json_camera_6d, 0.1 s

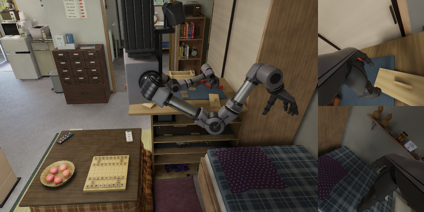R 550 25 947, 1 85 52, 98 -10 14, 96, tips 15 -12 123, 26 105 124, 5 106 125, -16 106 122, -40 102 103. L 487 -168 1799, 4 84 54, -79 36 -49, 42, tips 15 -8 124, 24 -86 126, 5 -43 74, -11 -40 66, -27 -38 60. Base. Camera 914, -1 -85 -52
{"right": {"position": [0.550, 0.025, 0.947], "rotation": [-0.174, -0.514, 0.840, 0.985, -0.099, 0.143], "gripper": 0.096, "thumb": [0.015, -0.012, 0.123], "index": [0.026, 0.105, 0.124], "middle": [0.005, 0.106, 0.125], "ring": [-0.016, 0.106, 0.122], "little": [-0.040, 0.102, 0.103]}, "left": {"position": [0.487, -0.168, 1.799], "rotation": [0.608, 0.413, -0.678, -0.793, 0.355, -0.495], "gripper": 0.042, "thumb": [0.015, -0.008, 0.124], "index": [0.024, -0.086, 0.126], "middle": [0.005, -0.043, 0.074], "ring": [-0.011, -0.040, 0.066], "little": [-0.027, -0.038, 0.060]}, "base": [0.000, 0.000, 0.000]}

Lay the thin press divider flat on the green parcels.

{"right": {"position": [0.550, 0.025, 0.947], "rotation": [-0.174, -0.515, 0.840, 0.985, -0.099, 0.144], "gripper": 0.096, "thumb": [0.015, -0.012, 0.123], "index": [0.026, 0.105, 0.124], "middle": [0.005, 0.106, 0.125], "ring": [-0.016, 0.106, 0.122], "little": [-0.040, 0.102, 0.103]}, "left": {"position": [0.488, -0.155, 1.794], "rotation": [0.731, 0.354, -0.583, -0.682, 0.426, -0.595], "gripper": 0.042, "thumb": [0.015, -0.007, 0.124], "index": [0.024, -0.086, 0.126], "middle": [0.005, -0.043, 0.075], "ring": [-0.011, -0.040, 0.067], "little": [-0.027, -0.038, 0.060]}, "base": [0.000, 0.000, 0.000]}
